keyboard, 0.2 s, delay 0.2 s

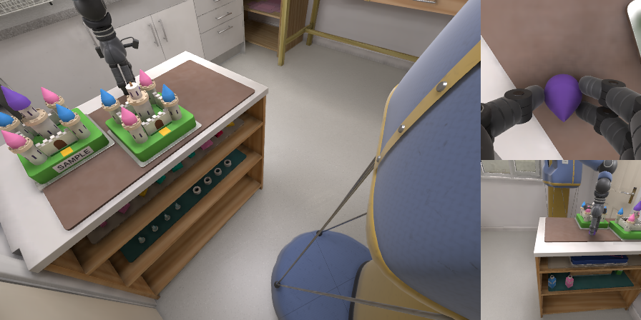R -441 452 725, 0 100 0, 30 0 -96, 34, tips 0 -29 177, 15 28 178, -15 28 178. Camera 1305, -5 79 61, 100 6 0

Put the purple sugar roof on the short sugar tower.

> d8 r47 s12 x15 thumb 0 2 -1 index 0 -1 0 middle 0 -1 0
